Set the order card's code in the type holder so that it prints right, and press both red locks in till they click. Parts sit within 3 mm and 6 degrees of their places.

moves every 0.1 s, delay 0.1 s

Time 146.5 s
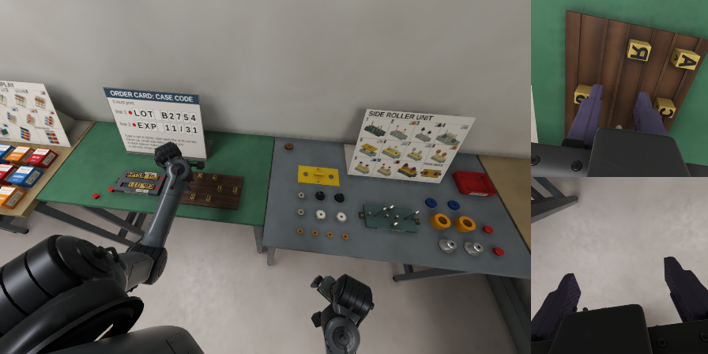C559 R554692252500600500574500433094e540657166 L427692355500600500511500599037e419653271 E542559

L563501497
L562502497
L559501497
L549500498
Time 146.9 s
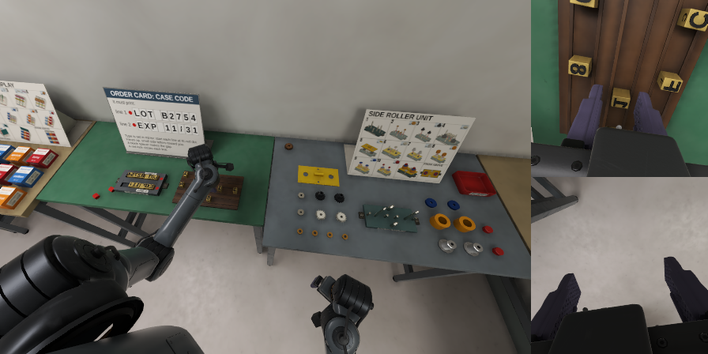C559 R554692252500600500574500433094e540657166 L454693353500600500511500599037e425653276 E542559

L533500499
L518500499
hold
L501500500500501500500
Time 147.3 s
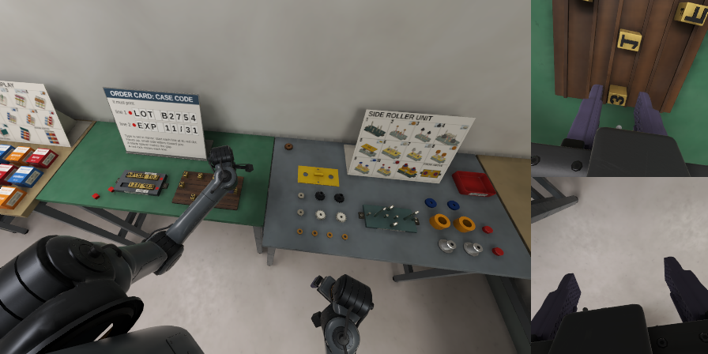C559 R553692252500600500574500433094e540657166 L467693353500600500511500599037e428653278 E542559

hold
hold
L500505500500499500500
L500510499500498500500
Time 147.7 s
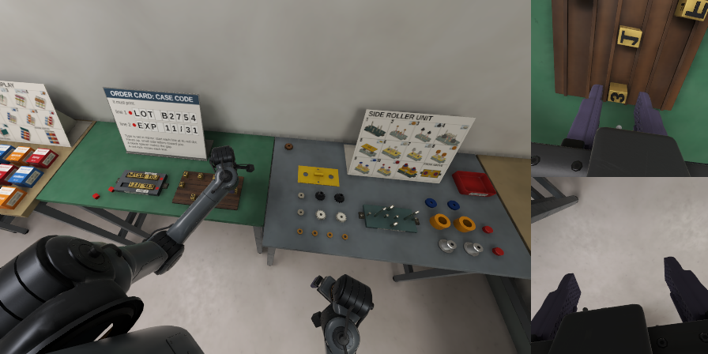C559 R553692252500600500574500433094e540657166 L467693353500600500512500599037e429653278 E542559

L500513499
L500513500500499500500
L500510501
L500505500500500500463
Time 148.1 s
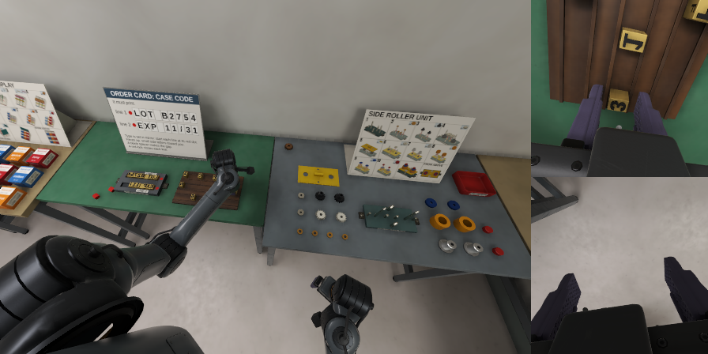C559 R553692252500600500574500433094e540657166 L467698352500600500510500600037e432654276 E542559

L500502500
hold
hold
hold
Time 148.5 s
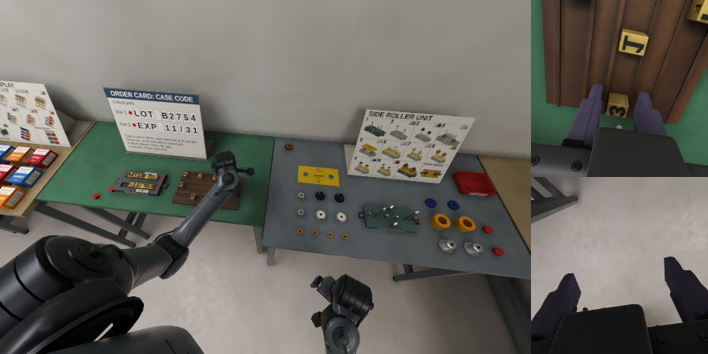C559 R553692252500600500574500433094e540657166 L467699353500600500510500600036e432654276 E542559

hold
hold
hold
L500498500
L500491500
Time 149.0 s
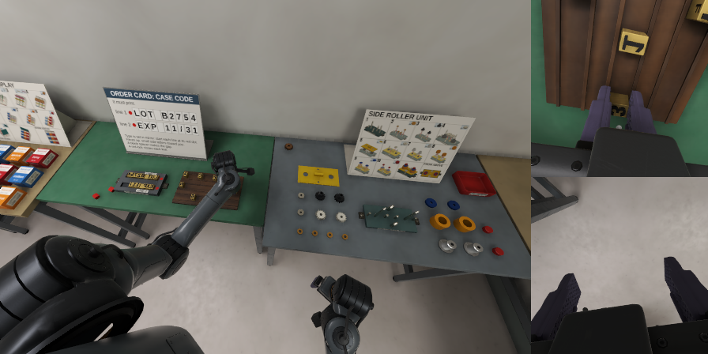C559 R553692252500600500574500433094e540657166 L467699352500600500510500600021e432654276 E542559

L500482500
L499473501
L496469501
L486478501
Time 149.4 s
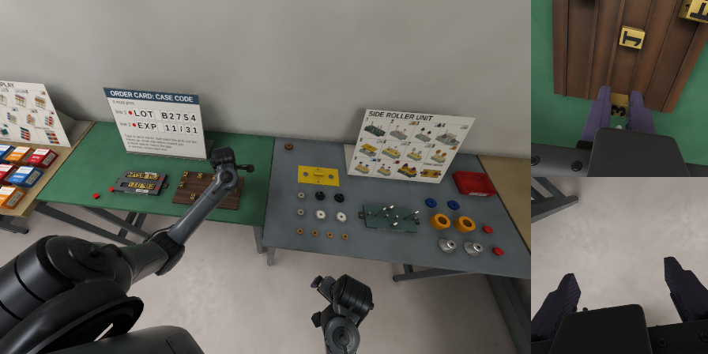C559 R553692252500600500574500433094e540657166 L467690353500600501510499599021e426652280 E542559

L473491501
L457498501501500499500
L444500503502500500500
L437501504502500500500
